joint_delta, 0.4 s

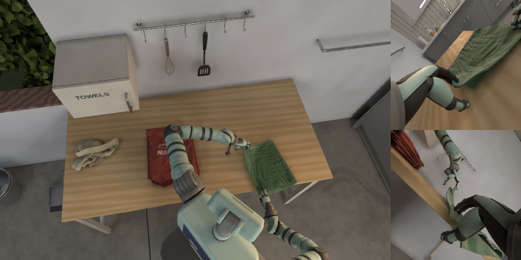R joints 64 32 -115 90 -64 -55 164, 407 32 791, 35 61 -71, 35 62 70, 57, tips 13 6 104, 17 74 105, 3 76 105. L joints 34 74 -49 108 70 -39 28, 481 293 874, 7 -4 -100, -87 49 -8, 47, tips 13 -10 105, 18 -69 105, 3 -69 105. Torso joints 281. Base. Camera -133 -39 2335, 29 36 -89, 78 -62 0

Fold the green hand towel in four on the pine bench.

R510506506518513508484499t500499500i500499500m500498500 L497496501503490498509499t500500500i500500500m500500500 B500500500
